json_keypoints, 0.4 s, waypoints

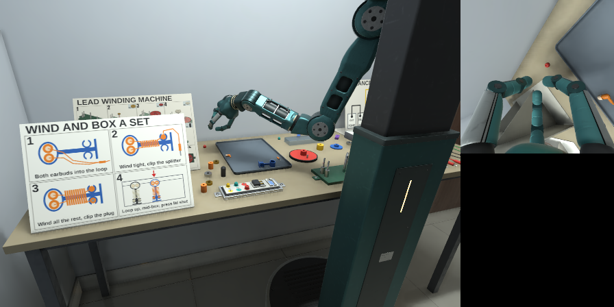R 456 391 115, 45 46 -76, -84 -8 -54, 22, tips 0 -19 153, 17 10 152, -16 9 153. Base. Camera -637 615 468, 88 -24 -40, -26 -97 1
{"arm": {"points": [402.1, 335.1, 206.4, 473.5, 392.4, 126.1, 438.6, 389.1, 103.5], "thumb": [0.0, -19.1, 152.5], "index": [16.9, 9.7, 152.3], "middle": [-16.3, 9.4, 152.7]}, "base": [0.0, 0.0, 0.000]}

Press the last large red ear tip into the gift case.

{"arm": {"points": [402.0, 335.0, 169.5, 473.3, 392.2, 89.1, 438.5, 388.9, 66.6], "thumb": [0.0, -18.8, 152.8], "index": [16.9, 10.0, 152.2], "middle": [-16.3, 9.7, 152.6]}}
